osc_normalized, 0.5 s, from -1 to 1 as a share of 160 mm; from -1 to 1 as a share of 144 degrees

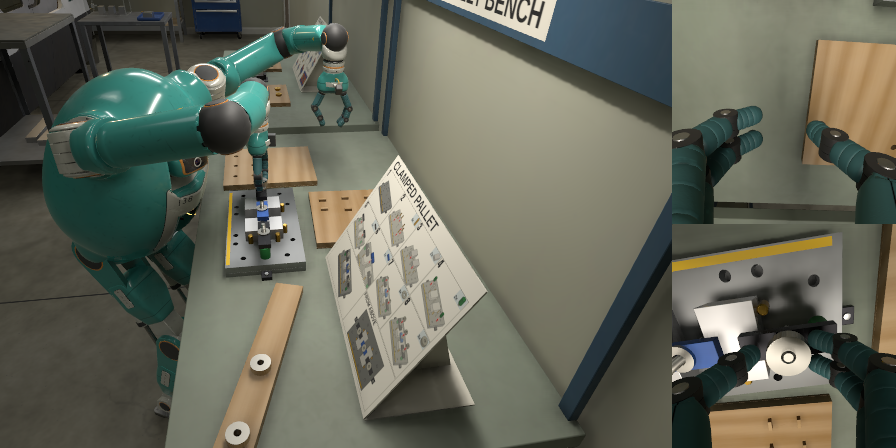R 306 67 94, -1 0 -100, -36 93 1, 39, tips 0 -29 146, 12 27 146, -12 28 147. L 418 345 176, -1 0 -100, -90 -44 1, 36, tips 0 28 146, 12 -26 146, -12 -26 147. Base. Camera 769 -869 663, -21 80 -56, 96 28 3

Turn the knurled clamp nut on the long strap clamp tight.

[0.012, 0.011, -0.004, 0.000, -0.004, 0.408, 0.38, 0.000, 0.000, 0.000, 0.000, 0.000, 0.000, 0.000, 0.000, 0.000, 0.000, 0.000, 0.000, 0.000, 0.000, 0.000, 0.42, 0.000, 0.000, 0.000, 0.000, 0.000, 0.000, 0.000, 0.000, 0.000, 0.000, 0.000, 0.000]
